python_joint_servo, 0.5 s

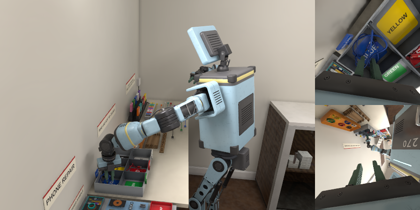R joints 83 78 -73 117 -17 59 -85, 345 -202 354, -10 98 -20, -99 -12 -9, 31. L joints 75 97 -96 74 -76 60 124, 241 730 54, 3 -1 -100, -49 -87 -1, 17. Torso joints 508. Base. Camera -604 1449 872, 57 -74 -35, -78 -62 3
right.servo_j([1.452, 1.367, -1.267, 2.047, -0.301, 1.024, -1.488])
right.gripper.move(0.031)
left.servo_j([1.301, 1.688, -1.668, 1.291, -1.332, 1.054, 2.167])
left.gripper.move(0.017)
torso.move(0.508)
base.move(0.000, 0.000, 0.000)

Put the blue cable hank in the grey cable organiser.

right.servo_j([1.454, 1.368, -1.266, 2.047, -0.301, 1.024, -1.487])
left.servo_j([1.415, 1.787, -1.559, 1.432, -1.436, 1.253, 2.256])
